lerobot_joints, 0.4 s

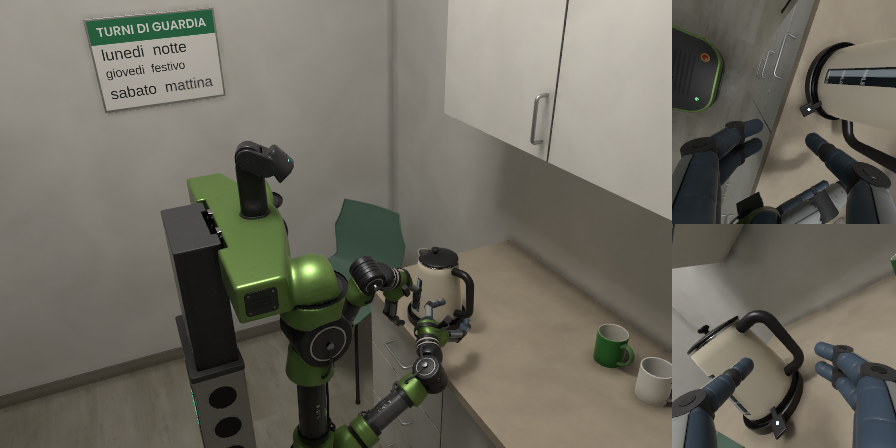R joints -6 -10 126 -88 56 -132, 540 -27 1042, 86 50 -7, 40 -77 -50, 66, tips 0 -42 145, 12 41 147, -12 41 147. L joints -47 16 140 126 107 20, 431 38 1040, 32 12 -94, 91 23 34, 46, tips 0 32 146, 12 -31 147, -12 -31 147. Torso joints 539. Camera -196 -1128 2007, 31 83 -46, 93 -37 -5
{"right_j1.pos": -5.6, "right_j2.pos": -10.1, "right_j3.pos": 126.3, "right_j4.pos": -88.2, "right_j5.pos": 56.2, "right_j6.pos": -132.3, "right_grip.pos": 52, "right_thumb_x.pos": 0.0, "right_thumb_y.pos": -41.8, "right_thumb_z.pos": 145.2, "right_index_x.pos": 11.5, "right_index_y.pos": 41.0, "right_index_z.pos": 146.7, "right_middle_x.pos": -11.5, "right_middle_y.pos": 41.2, "right_middle_z.pos": 146.7, "left_j1.pos": -46.6, "left_j2.pos": 15.5, "left_j3.pos": 140.3, "left_j4.pos": 126.2, "left_j5.pos": 107.2, "left_j6.pos": 19.8, "left_grip.pos": 36, "left_thumb_x.pos": 0.0, "left_thumb_y.pos": 32.1, "left_thumb_z.pos": 145.7, "left_index_x.pos": 11.5, "left_index_y.pos": -30.7, "left_index_z.pos": 146.8, "left_middle_x.pos": -11.5, "left_middle_y.pos": -30.7, "left_middle_z.pos": 146.8, "t1.pos": 538.7}

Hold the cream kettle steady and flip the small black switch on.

{"right_j1.pos": -3.5, "right_j2.pos": -13.3, "right_j3.pos": 129.3, "right_j4.pos": -87.0, "right_j5.pos": 58.0, "right_j6.pos": -132.5, "right_grip.pos": 52, "right_thumb_x.pos": 0.0, "right_thumb_y.pos": -41.6, "right_thumb_z.pos": 145.2, "right_index_x.pos": 11.5, "right_index_y.pos": 40.8, "right_index_z.pos": 147.1, "right_middle_x.pos": -11.5, "right_middle_y.pos": 41.4, "right_middle_z.pos": 146.8, "left_j1.pos": -46.6, "left_j2.pos": 15.5, "left_j3.pos": 140.3, "left_j4.pos": 126.2, "left_j5.pos": 107.1, "left_j6.pos": 19.8, "left_grip.pos": 36, "left_thumb_x.pos": 0.0, "left_thumb_y.pos": 31.8, "left_thumb_z.pos": 145.4, "left_index_x.pos": 11.5, "left_index_y.pos": -30.3, "left_index_z.pos": 146.3, "left_middle_x.pos": -11.5, "left_middle_y.pos": -30.3, "left_middle_z.pos": 146.2, "t1.pos": 538.7}
